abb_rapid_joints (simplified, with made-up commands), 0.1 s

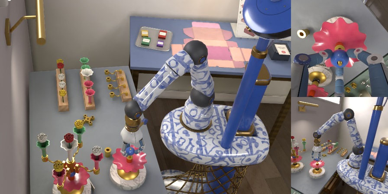R joints -47 19 -15 116 7 47 -83, 388 219 178, -1 0 -100, -34 94 0, 34, tips 0 -25 147, 22 12 146, -21 12 147. Torso joints 582. Base. Camera 499 1289 1489, -10 -73 -68, -99 5 10
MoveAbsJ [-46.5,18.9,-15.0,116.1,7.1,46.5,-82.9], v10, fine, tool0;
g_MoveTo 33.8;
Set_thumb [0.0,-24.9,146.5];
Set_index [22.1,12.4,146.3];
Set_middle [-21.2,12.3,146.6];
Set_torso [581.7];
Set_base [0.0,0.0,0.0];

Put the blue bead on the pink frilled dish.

MoveAbsJ [-46.7,21.1,-15.3,117.2,8.4,43.3,-84.0], v150, fine, tool0;
g_MoveTo 18.6;
Set_thumb [0.0,-16.9,143.5];
Set_index [14.1,7.4,142.3];
Set_middle [-13.2,5.3,142.6];
Set_base [0.0,0.1,0.0];
